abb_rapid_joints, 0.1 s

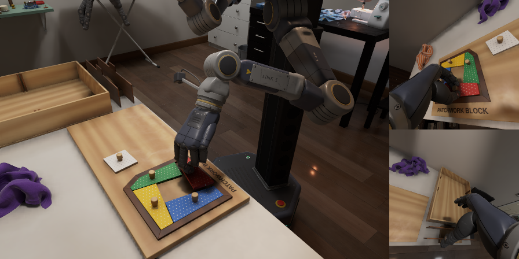R joints -50 85 31 61 -53 -98 7, 582 62 289, 0 0 -100, 100 0 0, 96, tips 15 -12 123, 21 106 124, 4 106 125, -13 107 122, -28 104 102. L joints 87 56 -74 103 33 -84 41, 443 478 54, -2 1 -100, -78 -63 1, 9, tips 15 -34 125, 24 -58 125, 6 -58 126, -10 -41 65, -21 -39 59. Torso joints 520. Camera 579 989 506, -23 -80 -56, -96 28 -1
T_ROB_R: MoveAbsJ [-50.0,84.8,31.3,61.4,-52.9,-98.1,7.1], vmax, fine, tool0;
T_ROB_R: g_MoveTo 96.0;
T_ROB_R: Set_thumb [14.9,-12.0,123.1];
T_ROB_R: Set_index [21.1,105.6,124.2];
T_ROB_R: Set_middle [3.9,106.3,125.3];
T_ROB_R: Set_ring [-12.6,106.7,121.6];
T_ROB_R: Set_little [-28.2,104.3,102.2];
T_ROB_L: MoveAbsJ [87.1,56.3,-74.1,103.4,32.7,-84.2,40.9], vmax, fine, tool0;
T_ROB_L: g_MoveTo 9.1;
T_ROB_L: Set_thumb [14.9,-34.0,124.5];
T_ROB_L: Set_index [23.7,-57.8,125.3];
T_ROB_L: Set_middle [6.0,-58.3,125.6];
T_ROB_L: Set_ring [-10.3,-40.6,65.0];
T_ROB_L: Set_little [-21.1,-39.3,58.6];
Set_torso [520.0];

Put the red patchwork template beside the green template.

T_ROB_L: MoveAbsJ [87.3,55.2,-75.2,103.0,31.6,-83.3,40.7], vmax, fine, tool0;
T_ROB_L: g_MoveTo 6.1;
T_ROB_L: Set_thumb [15.0,-36.0,124.0];
T_ROB_L: Set_index [23.4,-57.0,125.0];
T_ROB_L: Set_middle [6.0,-57.6,125.7];
T_ROB_L: Set_ring [-10.3,-40.7,64.8];
T_ROB_L: Set_little [-20.7,-39.3,58.4];
